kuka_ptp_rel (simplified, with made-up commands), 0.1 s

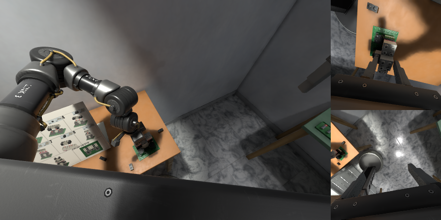R joints 159 47 -128 126 -81 44 147, 371 -350 521, 0 0 -100, 18 -98 0, 110. L joints 81 24 -113 132 -70 -30 141, 348 151 128, 9 -11 -99, 79 61 0, 40. Torso joints 835. Camera 121 7 738, 55 6 -83, 10 -99 0

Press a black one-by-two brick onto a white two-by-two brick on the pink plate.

R: PTP_REL {A1 -0.08, A2 -0.05, A3 -0.01, A4 -0.06, A5 0.04, A6 -0.04, A7 -0.01}
L: PTP_REL {A1 0.73, A2 -0.03, A3 0.22, A4 0.60, A5 -0.31, A6 0.65, A7 0.72}
